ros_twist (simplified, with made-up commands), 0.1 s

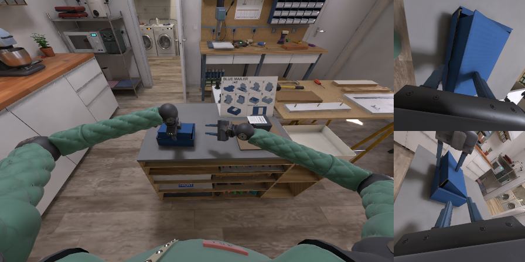R 684 -81 897, 47 81 -35, 62 -1 79, 34. L 690 108 865, 31 -2 -95, 95 -8 31, 66. Base. Camera 143 -3 1429, 71 -2 -71, -3 -100 0

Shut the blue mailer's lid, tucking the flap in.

right_twist: {linear: {x: -0.003, y: -0.058, z: 0.044}, angular: {x: -0.44, y: 0.69, z: -0.54}}
right_gripper: {position: 0.034}
left_twist: {linear: {x: -0.013, y: -0.003, z: -0.024}, angular: {x: -0.01, y: 0.57, z: 0.00}}
left_gripper: {position: 0.069}
cmd_vel: {linear: {x: 0.000, y: 0.000}, angular: {z: 0.00}}
